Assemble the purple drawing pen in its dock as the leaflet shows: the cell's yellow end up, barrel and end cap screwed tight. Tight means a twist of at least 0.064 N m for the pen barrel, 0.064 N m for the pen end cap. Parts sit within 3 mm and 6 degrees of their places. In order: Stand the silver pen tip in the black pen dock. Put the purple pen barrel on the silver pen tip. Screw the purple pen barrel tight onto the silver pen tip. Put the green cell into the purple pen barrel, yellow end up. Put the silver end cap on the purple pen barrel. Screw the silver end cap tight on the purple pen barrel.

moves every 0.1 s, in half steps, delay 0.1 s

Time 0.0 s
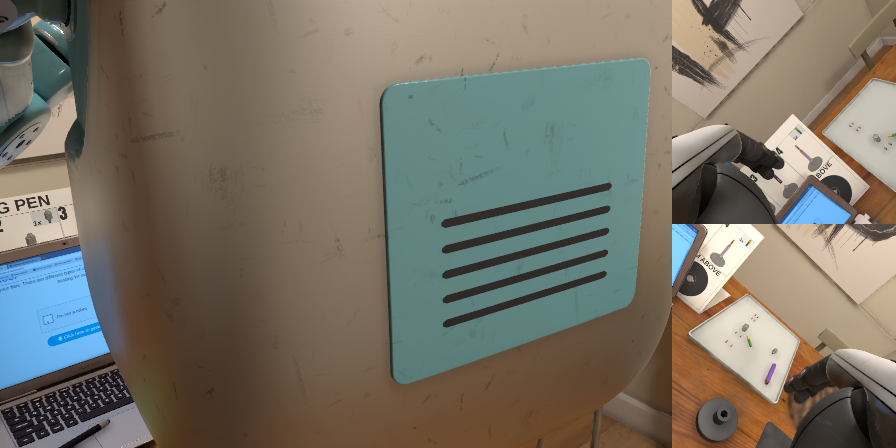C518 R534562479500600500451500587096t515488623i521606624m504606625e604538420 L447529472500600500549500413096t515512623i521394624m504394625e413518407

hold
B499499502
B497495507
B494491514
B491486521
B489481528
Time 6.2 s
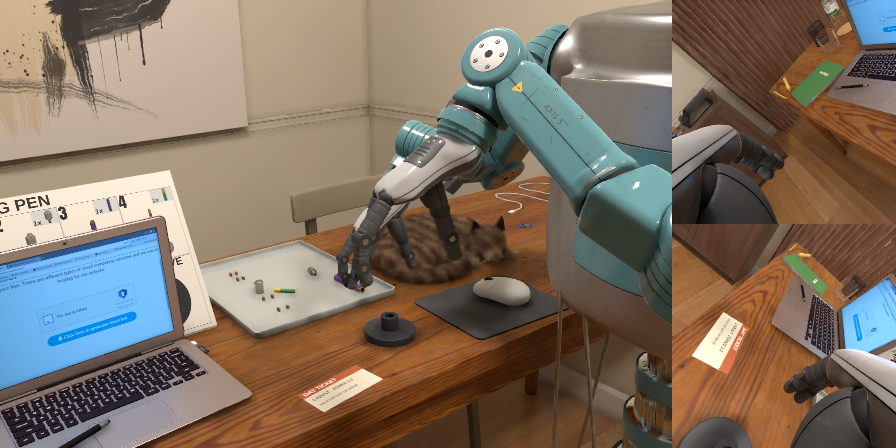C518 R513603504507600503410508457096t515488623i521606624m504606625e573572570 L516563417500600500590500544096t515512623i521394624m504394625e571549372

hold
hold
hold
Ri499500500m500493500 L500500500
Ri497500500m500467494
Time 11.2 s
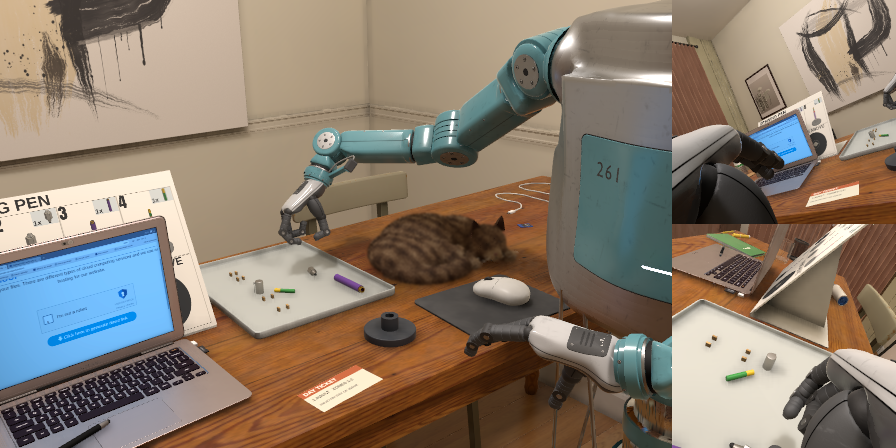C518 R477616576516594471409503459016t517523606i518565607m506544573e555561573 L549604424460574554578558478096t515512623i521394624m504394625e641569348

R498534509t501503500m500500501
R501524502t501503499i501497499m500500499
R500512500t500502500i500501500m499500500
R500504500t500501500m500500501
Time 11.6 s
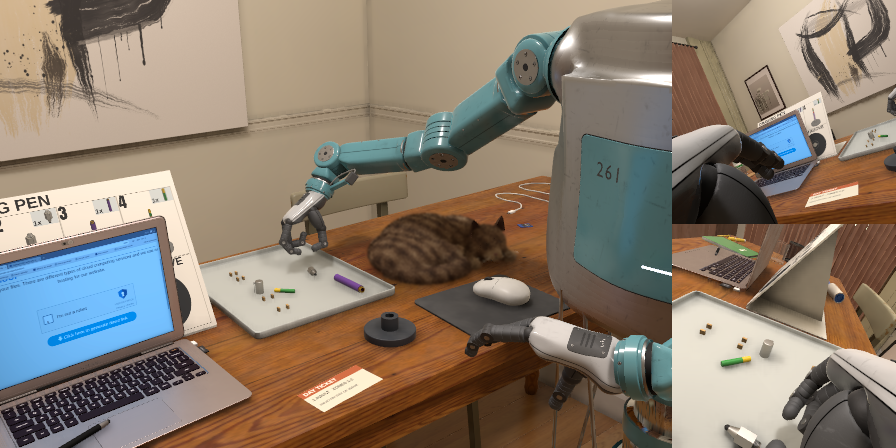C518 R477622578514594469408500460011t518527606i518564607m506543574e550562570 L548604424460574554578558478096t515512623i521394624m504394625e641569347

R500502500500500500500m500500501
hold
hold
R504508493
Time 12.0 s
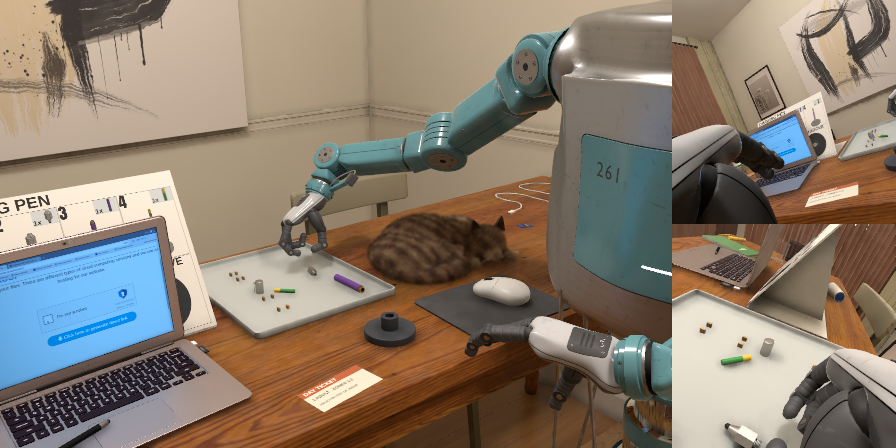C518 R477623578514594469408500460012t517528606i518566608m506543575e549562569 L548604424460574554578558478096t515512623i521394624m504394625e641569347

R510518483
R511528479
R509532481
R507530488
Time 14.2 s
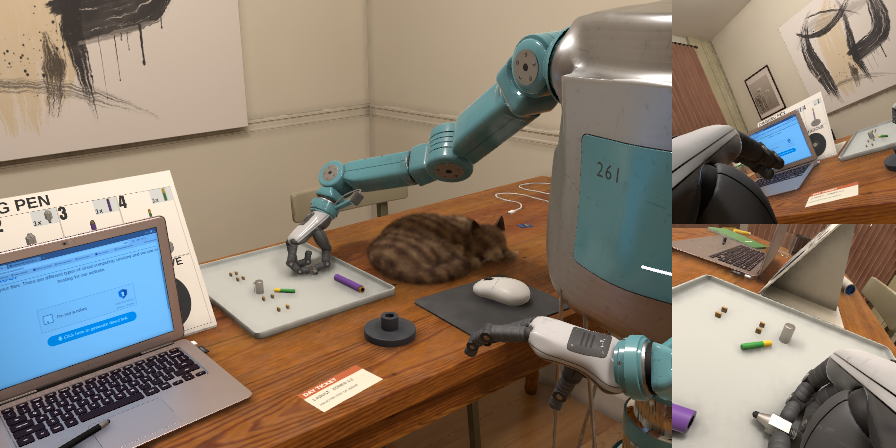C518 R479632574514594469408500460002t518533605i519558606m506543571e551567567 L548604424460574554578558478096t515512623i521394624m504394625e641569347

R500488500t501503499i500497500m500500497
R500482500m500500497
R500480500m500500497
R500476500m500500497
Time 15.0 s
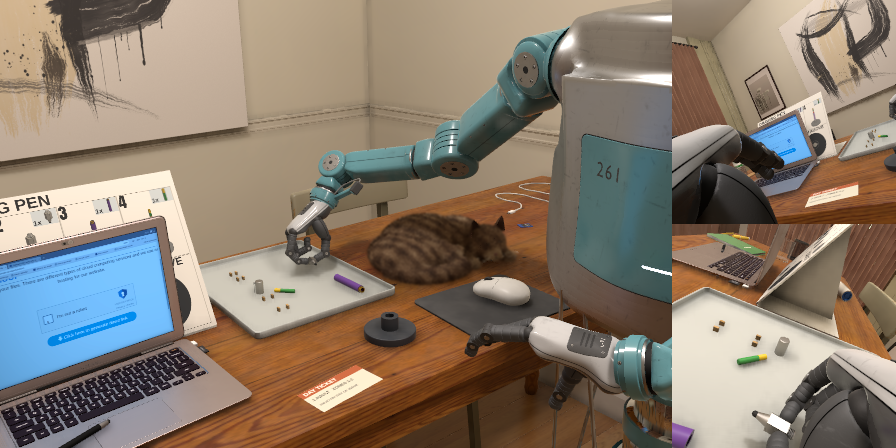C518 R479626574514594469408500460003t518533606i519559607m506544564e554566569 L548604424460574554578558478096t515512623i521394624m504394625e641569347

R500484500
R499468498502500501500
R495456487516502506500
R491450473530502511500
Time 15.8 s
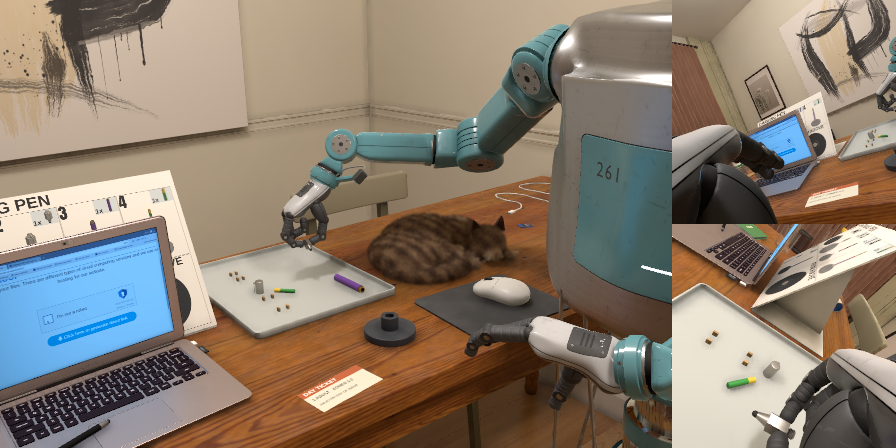C518 R477613567503600499407503463003t518533606i519559607m506545563e568565575 L548604424460574554578558478096t515512623i521394624m504394625e641569347

R533476406557504522500t500507496i501494497e528530480
R541482403559504522500i501493497e513538472
R550486398559504522500t501508495i502492496e498544461
R558490396557504522500t501509495i501491496
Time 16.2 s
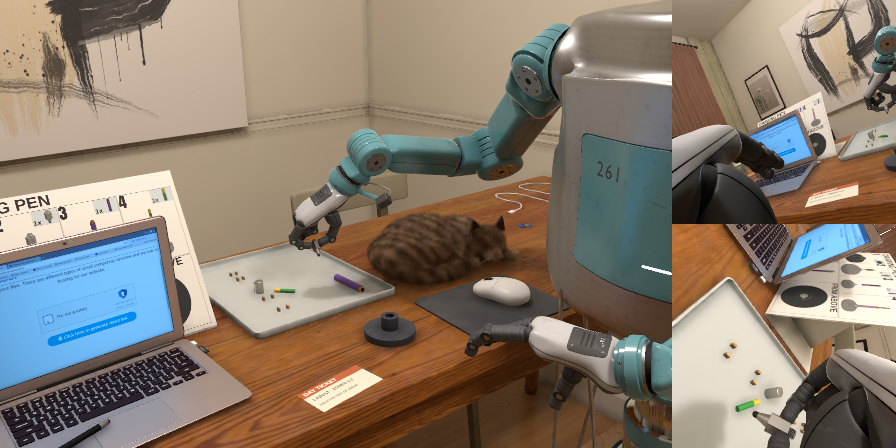C518 R483608549489591541406503467003t518534606i518558607m506546563e574570572 L548604424460574554578558478096t515512623i521394624m504394625e641569348

R565498394555504521500
R570506395553504519500t501510495i501490496
R574512396548504518500i502490496
R577516399545504515500e529566391
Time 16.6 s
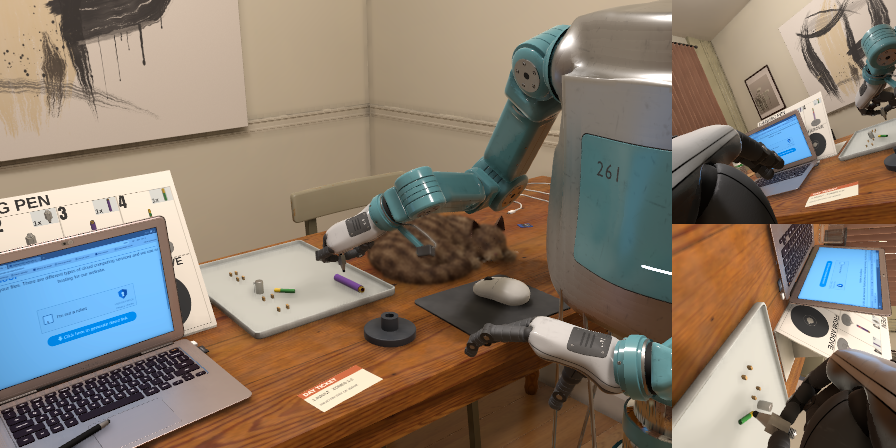C518 R497606528478565573404501471003t518534606i518558607m506546563e572582558 L548604424460574554578558478096t515512623i521394624m504394625e641569348

R570518411538504513500e556556390
R558520429532502510500e564538405
R539526453522500507500e555522434
R524530473514500505500e535510462
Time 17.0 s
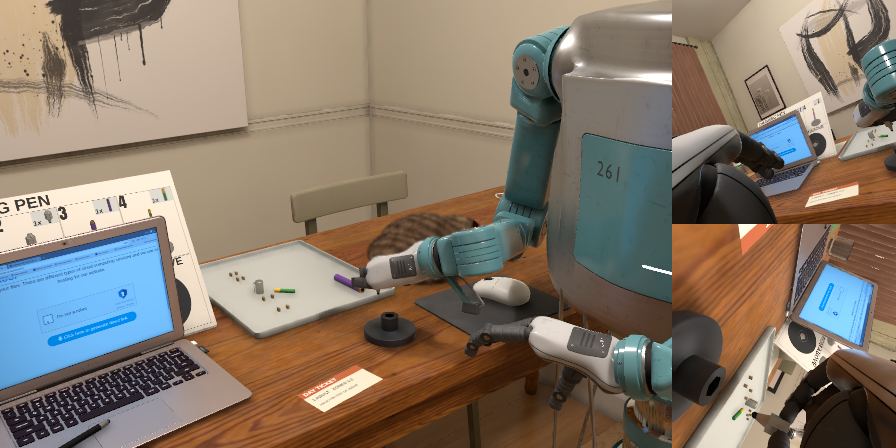C518 R511609510475540588404499473003t518534606i519558608m506546563e582593537 L548604424460574554578558478096t515512623i521394624m504394625e641569348

R509528487
R503522497
R500512500t501509496i501492496
Rt501506497i500495497
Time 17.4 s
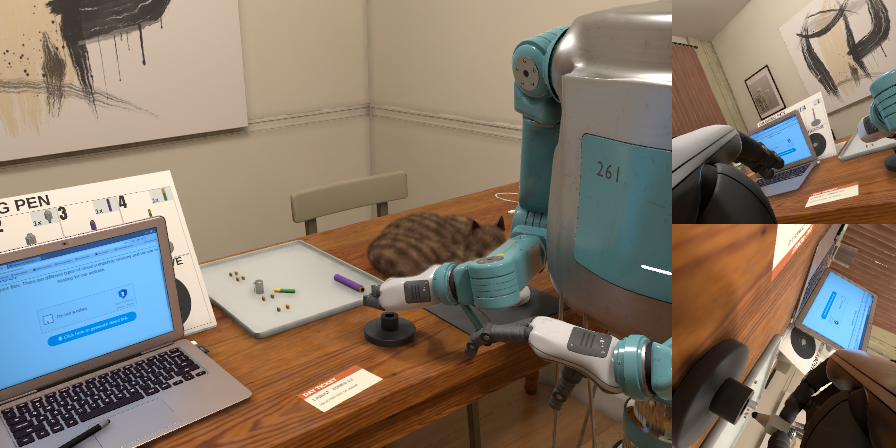C518 R514614506475534591404498474003t518534606i519558608m506546563e586595531 L548604424460574554578558478096t515512623i521394624m504394625e641569348

Rt501504498i500496498
hold
hold
R500504500498502501500
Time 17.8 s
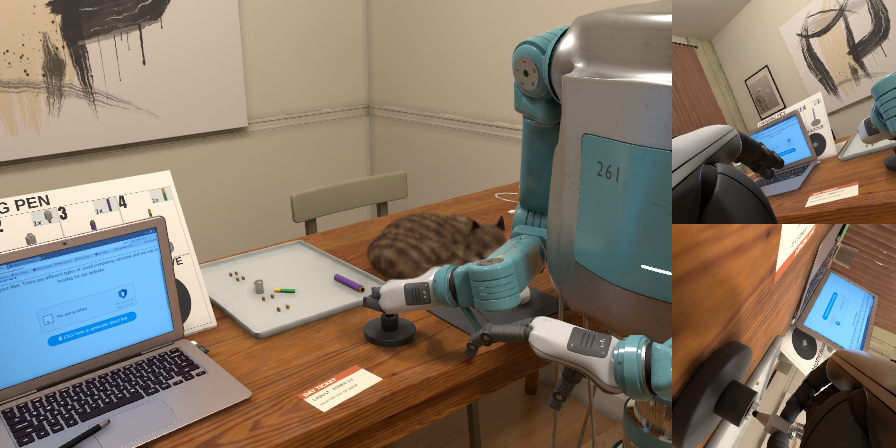C518 R514615506474534591404498473003t518534606i518558608m506546563e586595531 L548604424460574554578558478096t515512623i521394624m504394625e641569348

R501508498499502502500
R501508498499502504500
R501506498
R501506498
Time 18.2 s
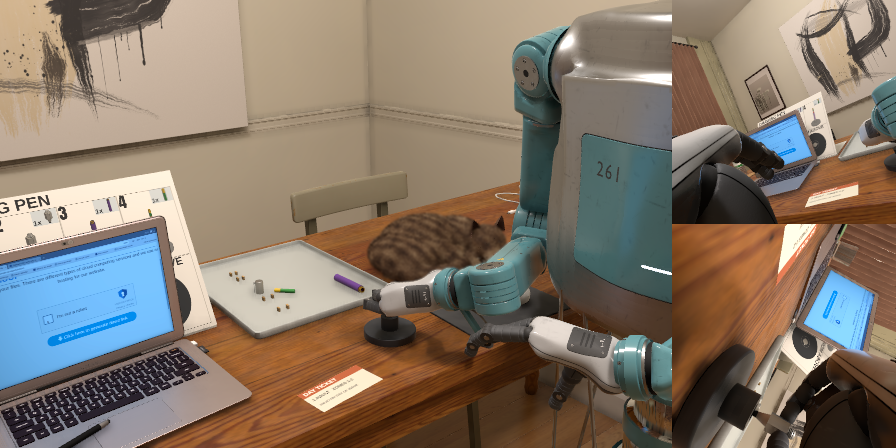C518 R515616506475534591403497475003t518534606i518558608m506546563e587595531 L548604424460574554578558478096t515512623i521394624m504394625e641569348

R500508500
R500508500
R500508500500502500500
R500508500
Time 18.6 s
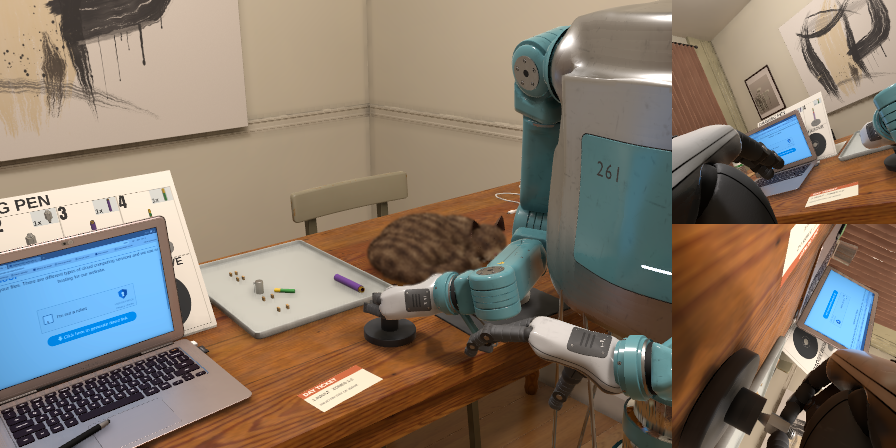C518 R515618506475534591403496475003t518534606i518558608m506546563e587595530 L548604424460574554578558478096t515512623i521394624m504394625e641569348

R500508500
R500508500
R500506500
R500506500
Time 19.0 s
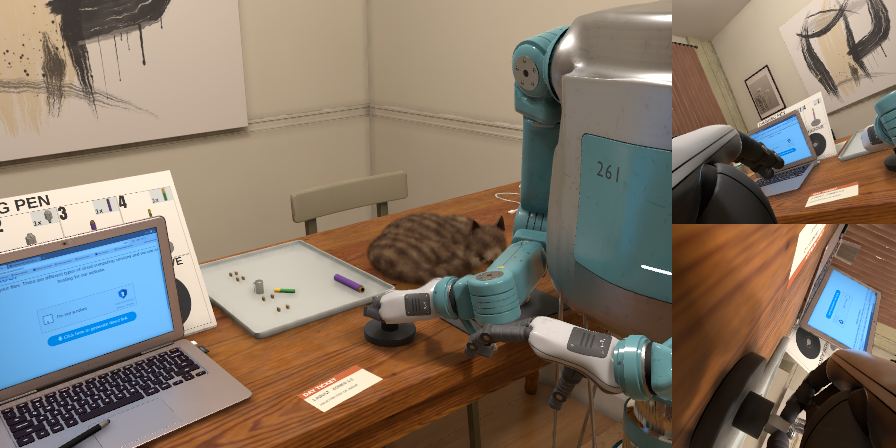C518 R515619506476534591403496476003t518534606i518558608m506546563e587595530 L548604424460574554578558478096t515512623i521394624m504394625e641569348

R500506500
R500504500
hold
hold
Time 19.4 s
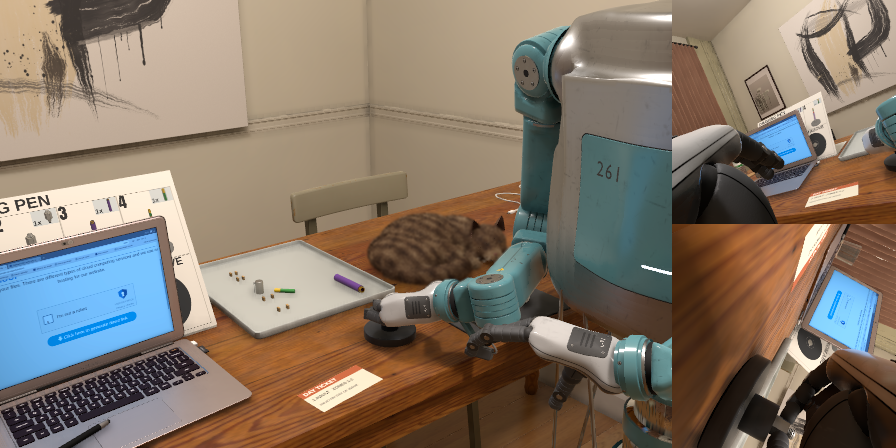C518 R515620506476534591403496476003t518534606i518558608m506546563e587595530 L548604424460574554578558478096t515512623i521394624m504394625e641569348

hold
R500500500506496507500
R498500501510492514500
R498500501513490517500
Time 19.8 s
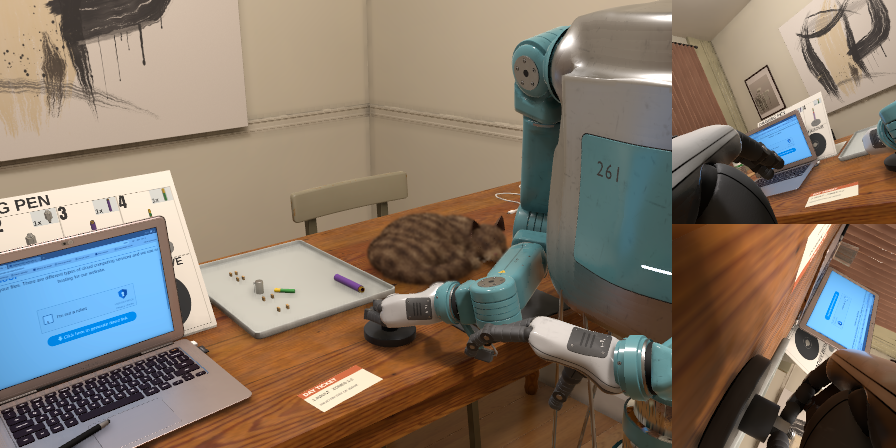C518 R515620506473531591404494474003t518534606i518558608m506546563e587595530 L548604424460574554578558478096t515512623i521394624m504394625e641569348

R498498501515490517500t500505497i501495498
R496498501515490517500t501507497i501494498 L500500500
R496500501513490517500t501508496i501493497
R500500500498502499500i501492496
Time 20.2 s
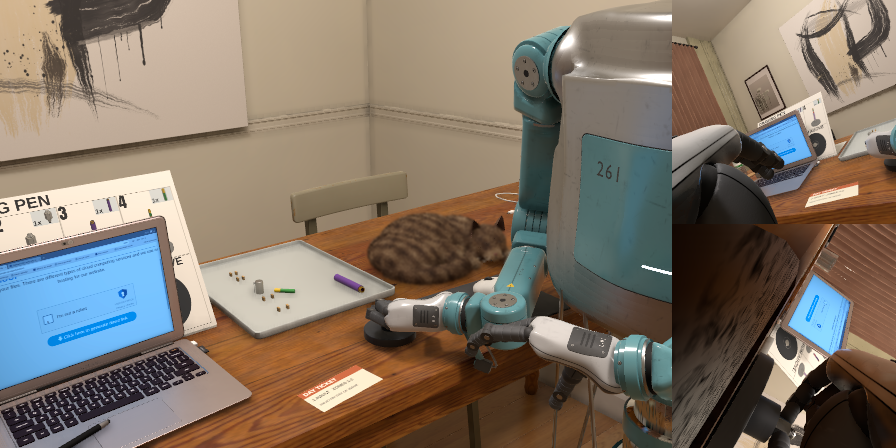C518 R514620506463518591407485466003t518534606i518558608m506546563e586595532 L549604424460574554578558478096t515512623i521394624m504394625e641569348

Rt502509496
Ri502492496
hold
hold
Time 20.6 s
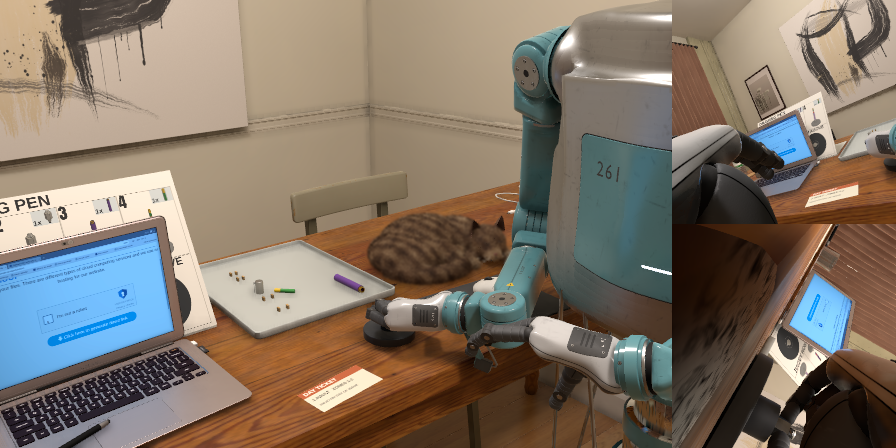C518 R514620506465521592406486468003t518534606i519558608m506546563e586595532 L548604424460574554578558478096t515512623i521394624m504394625e641569348

hold
R500492500t501507497i500493497
R500484500t501505498i500496498
hold
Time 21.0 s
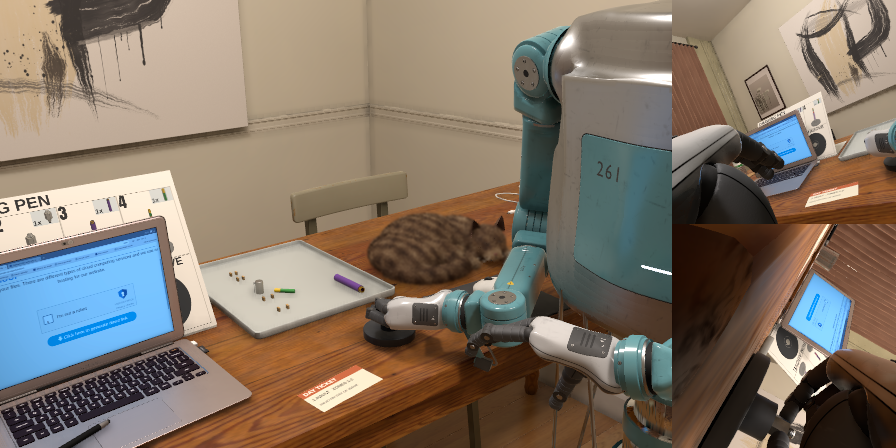C518 R514619506465521592406486468003t518534606i519558608m506546563e586595532 L548604424460574554578558478096t515512623i521394624m504394625e641569348

R500496500
hold
hold
R500500500499500498500
R498502501498508492500
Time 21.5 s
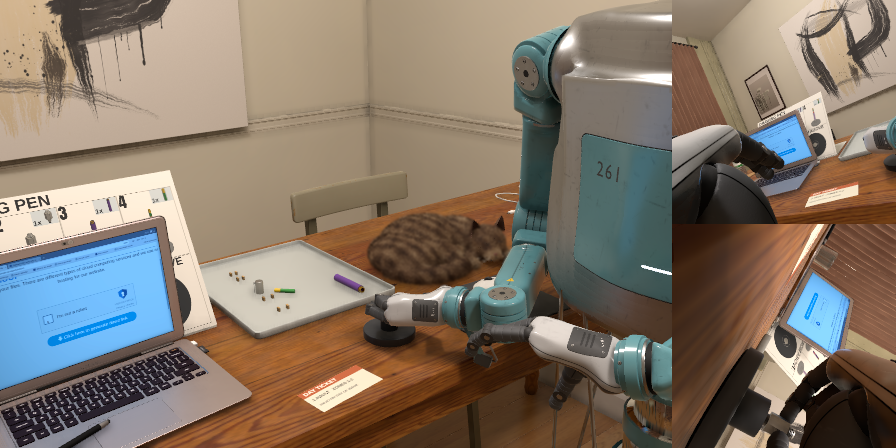C518 R514618506465521592406486468003t518534606i519558608m506546563e587594532 L548604424460574554578558478096t515512623i521394624m504394625e641569348

R498504501495514487500
R498502501493514487500
R500500500496510491500
R500502500497506495500
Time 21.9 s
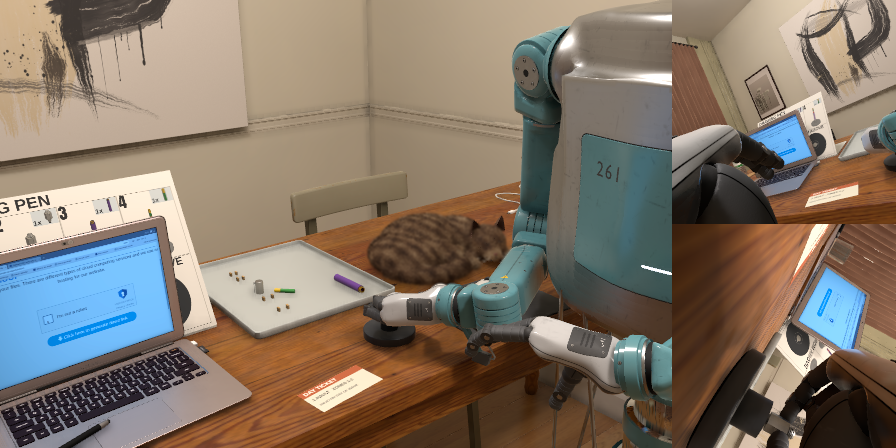C518 R514618506474526593403492475003t518534606i519558608m506546563e587595529 L548604424460574554578558478096t515512623i521394624m504394625e641569348

R500504500
R500504500
R500506500
R500506500
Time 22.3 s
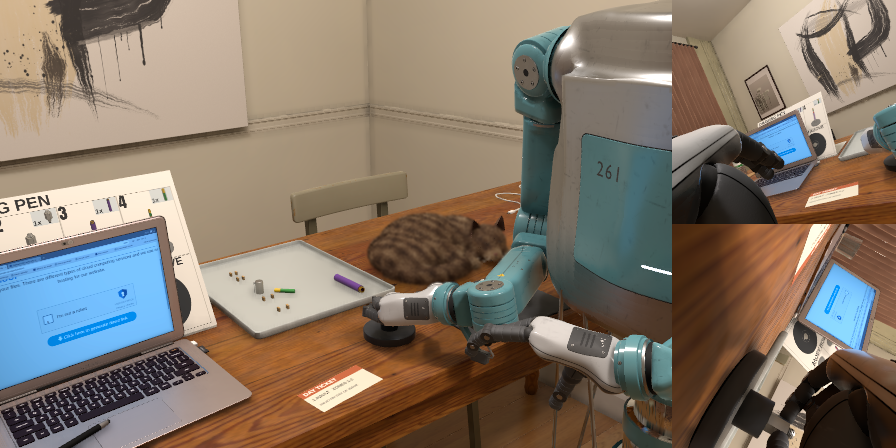C518 R514619506477528593403494478003t518534606i519558608m506546563e586596528 L548604424460574554578558478096t515512623i521394624m504394625e641569348

R500506500
hold
hold
hold
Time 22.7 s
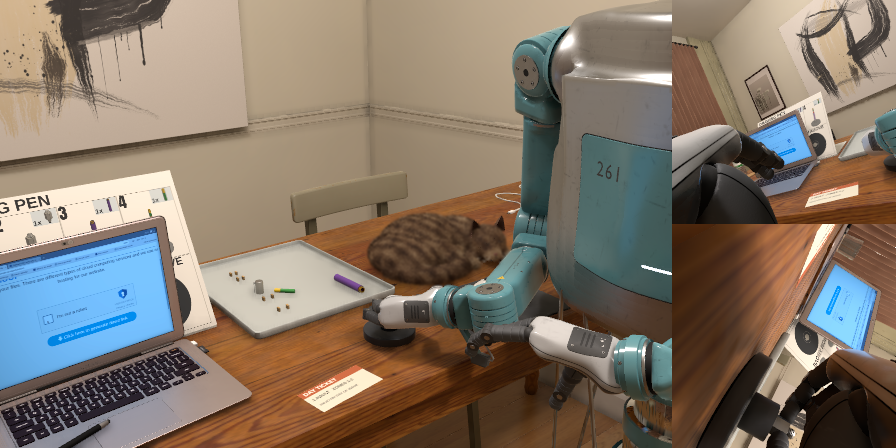C518 R514620506477528593403494478003t518534606i519558608m506546563e586596527 L548604424460574554578558478096t515512623i521394624m504394625e641569348

R500494500
R500490500
R500492500
hold
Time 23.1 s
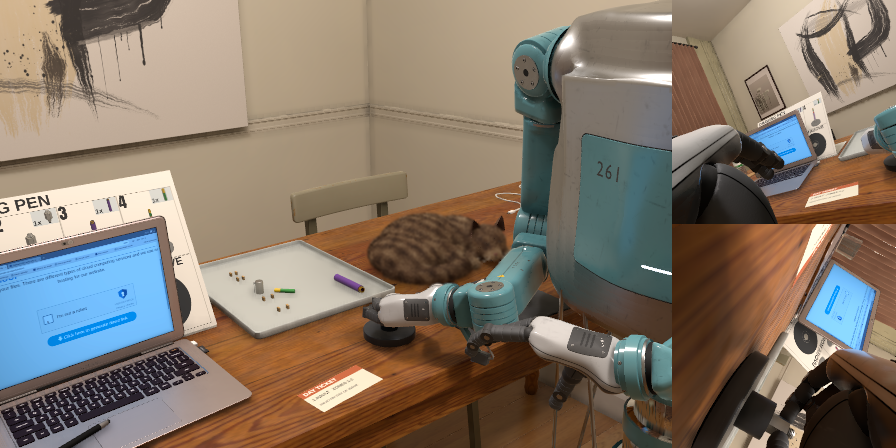C518 R514619506477528593403494478003t518534606i519558608m506546563e587596528 L548604424460574554578558478096t515512623i521394624m504394625e641569348

hold
hold
R498500501505500503500
R498500501510498506500
R496502501513498509500
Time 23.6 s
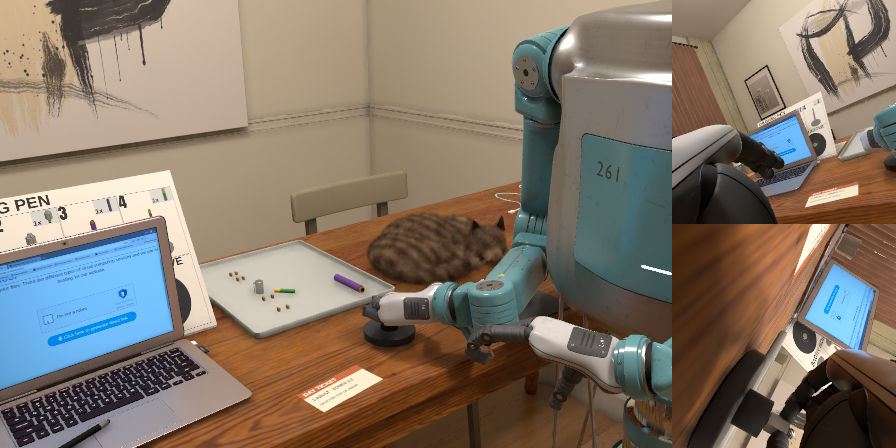C518 R514619506477527594403494478003t518534606i519558608m506546563e586596527 L549604424460574554578558478096t515512623i521394624m504394625e641569348

R497502503513498511500
R497502503513498509500
R497502503510500506500
R498502501505500503500t501506497i501494498
